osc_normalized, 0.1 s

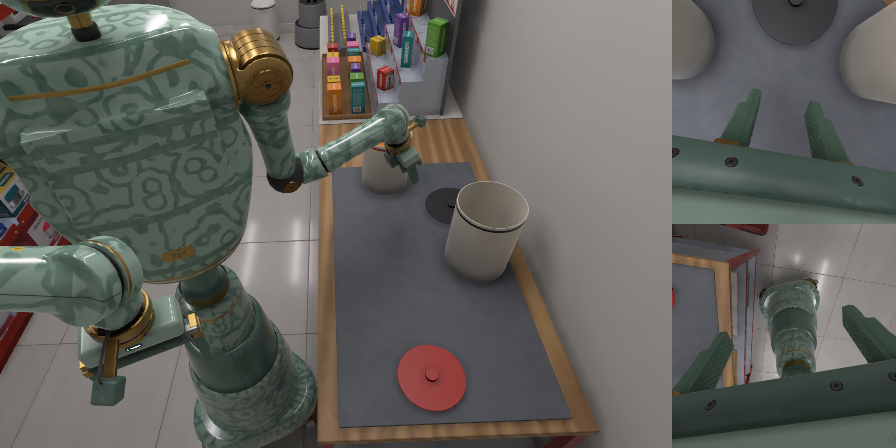R 409 -40 445, 0 0 -100, 0 -100 0, 110. L -28 625 226, -3 36 -93, 100 4 -1, 45. Base. Camera 735 101 982, -64 25 -72, 39 92 -4

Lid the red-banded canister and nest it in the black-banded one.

[0.000, 0.000, 0.000, 0.000, 0.000, 0.000, -1.00, 0.135, -0.042, -0.037, 0.007, 0.005, -0.068, 0.18, 0.000, 0.000, 0.000]
